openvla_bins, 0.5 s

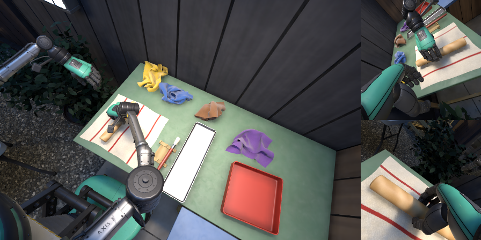R -310 2 830, -5 43 90, -87 -47 17, 34, tips 16 23 124, 21 72 125, 4 73 125, -13 72 122, -28 70 110. L -437 -169 788, -6 44 90, -95 -29 8, 46, tips 15 -16 124, 21 -77 125, 4 -77 125, -12 -78 122, -27 -80 109. Base. Camera 1560, 5 -43 -90

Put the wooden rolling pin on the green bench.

128 131 134 128 128 128 51 128 128 128 128 128 128 128 128 128 128 128 128 128 128 128 128 128 128 128 128 128 121 128 128 128 128 128 128 128 128 128 128 128 128 128 128 128 128 128 128
